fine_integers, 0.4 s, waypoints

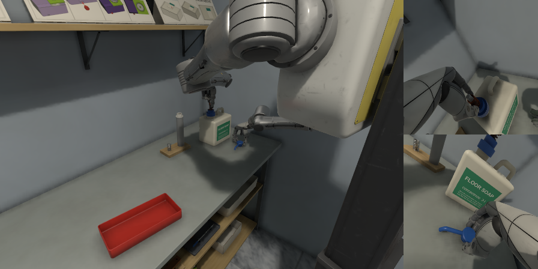R 619 -284 27, 2 0 -100, 100 9 2, 36, tips 14 25 134, 26 77 135, 6 77 135, -11 47 60. L 758 -170 244, -3 -10 -100, -96 29 0, 13, tips 15 -29 134, 17 -71 136, 6 -47 80, -11 -43 71. Base. Camera -183 546 629, 74 -51 -44, -57 -82 0
61877,-28396,2746,21074,23068,283,3595,1429,2461,13418,2589,7657,13531,599,7695,13540,-1071,4685,6030,75840,-17035,24376,18239,-24565,902,1308,1505,-2942,13446,1665,-7072,13584,645,-4668,8028,-1096,-4347,7139,0,0,0

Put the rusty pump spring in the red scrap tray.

61831,-28394,3805,21075,23071,290,5477,1329,1560,13422,2592,8694,13533,649,8681,13543,-1068,4351,6788,75839,-17007,24376,18250,-24568,913,0,1803,-5914,12455,2082,-4096,12468,645,-4668,7629,-1096,-4347,6839,0,-8,-3
